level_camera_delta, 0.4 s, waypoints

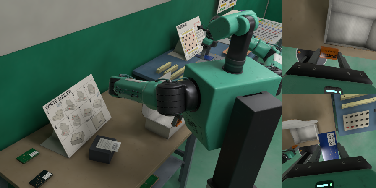R 451 748 1724, -10 99 8, 58 -1 81, 55. L 293 1022 1407, -14 98 11, 59 0 81, 59. Base. Camera 1152, 5 52 85, 100 -9 0

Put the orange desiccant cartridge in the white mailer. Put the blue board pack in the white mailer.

R504655501500500500491 L456499609500500500491 B500500500
